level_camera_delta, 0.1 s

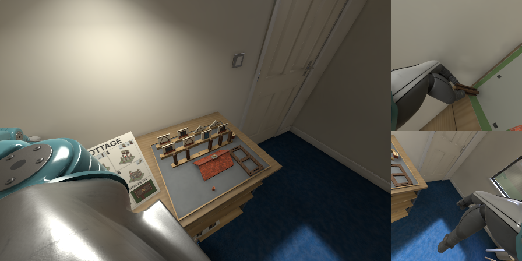R 407 309 59, 0 100 0, 68 0 73, 96, tips 15 -12 123, 21 106 124, 4 106 125. L -726 505 395, -19 98 -10, 57 2 -82, 3, tips 16 -35 124, 16 -60 125, 6 -45 63. Base. Head 43 41. Camera 618, 0 66 75, 100 0 0

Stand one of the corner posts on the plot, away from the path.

R500500500 L500509501500501500498t502488496i501511496m500500500 E499500
